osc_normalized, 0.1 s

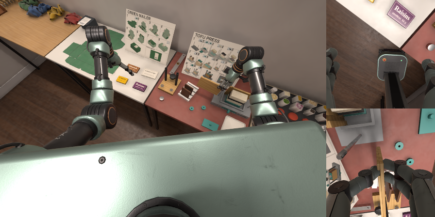R 488 -405 203, 0 10 -100, -80 60 6, 2, tips 0 -9 144, 12 10 146, -12 10 146. L 589 193 266, 0 0 -100, 0 -100 0, 126, tips 0 75 145, 12 -74 147, -12 -74 147. Base. Camera 112 -9 832, 39 -4 -92, -11 -99 0

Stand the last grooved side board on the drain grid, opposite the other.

[-0.099, -0.120, 0.001, -0.010, 0.023, 0.031, 1.00, 0.000, 0.000, 0.000, 0.000, 0.000, 0.000, 0.000, 0.000, 0.000, 0.000, 0.000, 0.000, 0.000, 0.000, 0.000, -1.00, 0.000, 0.000, 0.000, 0.000, 0.000, 0.000, 0.000, 0.000, 0.000, 0.000, 0.000, 0.000]
